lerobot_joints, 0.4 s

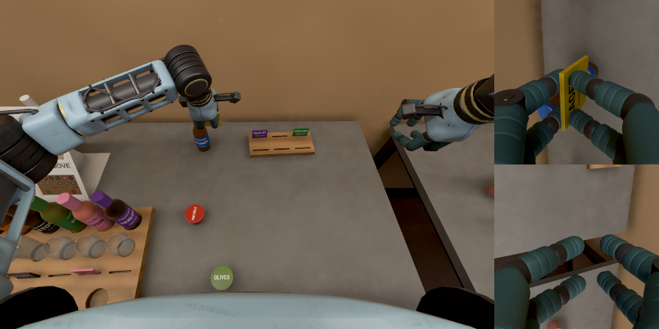R joints 114 92 -101 133 83 -82 42, 419 -331 1124, 39 0 -92, 92 -1 39, 12, tips 19 -1 128, 19 27 131, -19 27 131, -19 0 125. L joints 73 33 -76 98 56 -85 66, 562 106 1026, 40 0 -92, -92 -6 -40, 0, tips 19 2 129, 19 -13 134, -19 -13 134, -19 0 127. Torso joints 782. Base. Head 0 57. Camera 123 -1 1468, 54 0 -84, 0 -100 0
{"right_j1.pos": 113.6, "right_j2.pos": 92.0, "right_j3.pos": -100.9, "right_j4.pos": 133.4, "right_j5.pos": 82.9, "right_j6.pos": -82.2, "right_j7.pos": 42.4, "right_grip.pos": 11, "right_thumb_x.pos": 18.9, "right_thumb_y.pos": -1.4, "right_thumb_z.pos": 127.8, "right_index_x.pos": 18.6, "right_index_y.pos": 27.1, "right_index_z.pos": 130.9, "right_middle_x.pos": -18.6, "right_middle_y.pos": 26.8, "right_middle_z.pos": 131.4, "right_ring_x.pos": -18.6, "right_ring_y.pos": 0.4, "right_ring_z.pos": 125.4, "left_j1.pos": 72.9, "left_j2.pos": 33.0, "left_j3.pos": -76.3, "left_j4.pos": 97.7, "left_j5.pos": 55.6, "left_j6.pos": -84.7, "left_j7.pos": 65.5, "left_grip.pos": 0, "left_thumb_x.pos": 19.4, "left_thumb_y.pos": 1.5, "left_thumb_z.pos": 128.7, "left_index_x.pos": 18.6, "left_index_y.pos": -13.1, "left_index_z.pos": 133.7, "left_middle_x.pos": -18.6, "left_middle_y.pos": -13.4, "left_middle_z.pos": 133.7, "left_ring_x.pos": -18.6, "left_ring_y.pos": 0.3, "left_ring_z.pos": 126.8, "t1.pos": 782.0, "forward.pos": 0.0, "left.pos": 0.0, "turn_left.pos": 0.0, "pan.pos": 0.1, "tilt.pos": 57.3}

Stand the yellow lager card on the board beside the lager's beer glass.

{"right_j1.pos": 113.5, "right_j2.pos": 91.9, "right_j3.pos": -101.0, "right_j4.pos": 133.4, "right_j5.pos": 82.8, "right_j6.pos": -82.2, "right_j7.pos": 42.5, "right_grip.pos": 11, "right_thumb_x.pos": 18.8, "right_thumb_y.pos": -1.3, "right_thumb_z.pos": 127.8, "right_index_x.pos": 18.6, "right_index_y.pos": 27.1, "right_index_z.pos": 130.9, "right_middle_x.pos": -18.6, "right_middle_y.pos": 26.9, "right_middle_z.pos": 131.3, "right_ring_x.pos": -18.6, "right_ring_y.pos": -0.2, "right_ring_z.pos": 125.0, "left_j1.pos": 69.2, "left_j2.pos": 56.8, "left_j3.pos": -71.4, "left_j4.pos": 113.3, "left_j5.pos": 61.4, "left_j6.pos": -81.3, "left_j7.pos": 58.5, "left_grip.pos": 0, "left_thumb_x.pos": 19.5, "left_thumb_y.pos": -4.6, "left_thumb_z.pos": 125.7, "left_index_x.pos": 18.6, "left_index_y.pos": -1.7, "left_index_z.pos": 129.6, "left_middle_x.pos": -18.6, "left_middle_y.pos": -1.8, "left_middle_z.pos": 129.6, "left_ring_x.pos": -18.6, "left_ring_y.pos": -8.8, "left_ring_z.pos": 121.9, "t1.pos": 782.4, "forward.pos": 0.1, "left.pos": -0.2, "turn_left.pos": 0.0, "pan.pos": 0.2, "tilt.pos": 57.2}
